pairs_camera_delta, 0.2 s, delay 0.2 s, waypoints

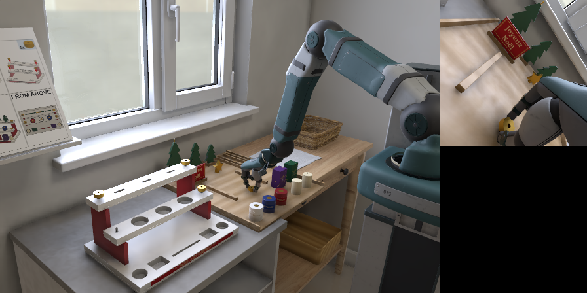R 111 144 1378, 3 86 51, -71 -34 62, 11, tips 15 27 124, 15 61 125, 6 44 67. Base. Camera 1439, 3 -94 -35

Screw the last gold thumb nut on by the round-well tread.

position x=+11 y=-73 z=-49 rotation rx=+0.2 ry=+0.1 rz=+0.1 grip=-11 thumb thumb_x=+1 thumb_y=+6 thumb_z=-1 index index_x=+1 index_y=-4 index_z=-1 middle middle_x=+0 middle_y=+0 middle_z=-2 | base forward=-1 left=+0 turn_left=+0.0
